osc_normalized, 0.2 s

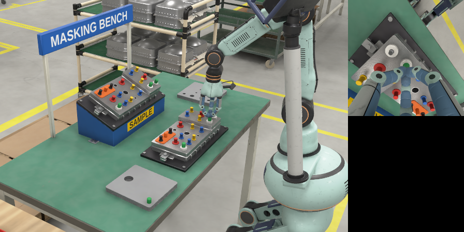R 288 82 112, 0 1 -100, -32 95 1, 0, tips 0 -6 146, 4 3 145, -7 4 147. Base. Camera -379 1573 949, 43 -77 -46, -86 -51 4

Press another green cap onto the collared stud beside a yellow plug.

[0.000, 0.000, 0.063, 0.000, 0.000, 0.000, 0.76, 0.000, 0.000, 0.000, 0.000, 0.000, 0.000, 0.000, 0.000, 0.000, 0.000, 0.000, 0.000]
